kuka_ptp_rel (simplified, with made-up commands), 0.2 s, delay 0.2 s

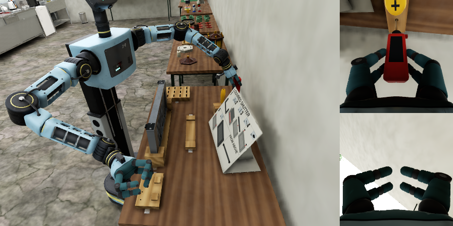R joints -1 89 -27 104 -41 -44 42, 572 -537 389, 94 -34 0, 34 94 0, 13, tips 19 -15 109, 19 15 109, -19 15 109, -19 -15 109. L joints 91 50 -118 68 73 -45 -33, 646 437 232, 46 22 -86, -44 90 0, 36, tips 18 26 130, 19 -26 131, -19 -26 130, -19 26 130. Torso joints 804. Base. Camera 818 -797 892, -39 71 -59, 90 43 -8

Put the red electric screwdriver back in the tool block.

R: PTP_REL {A1 -0.04, A2 0.09, A3 -0.03, A4 0.04, A5 -0.02, A6 -0.06, A7 0.12}
R: GRIP(12.7)
L: PTP_REL {A1 -1.83, A2 -0.95, A3 0.28, A4 -1.69, A5 -0.25, A6 1.29, A7 0.19}
L: GRIP(20.5)
